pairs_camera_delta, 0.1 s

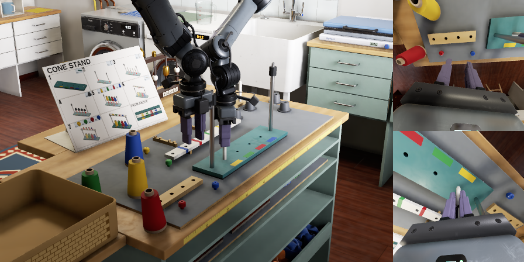R 86 32 1673, 1 93 37, 16 36 -92, 11. L -8 15 1451, 1 93 38, 77 -25 59, 33. Base. Camera 742, -1 -93 -37

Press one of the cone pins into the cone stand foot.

R: position x=+0 y=+11 z=+5 rotation rx=+0.0 ry=+0.0 rz=+0.3 grip=-11 | L: position x=+0 y=+0 z=+0 | base forward=+0 left=+0 turn_left=+0.0
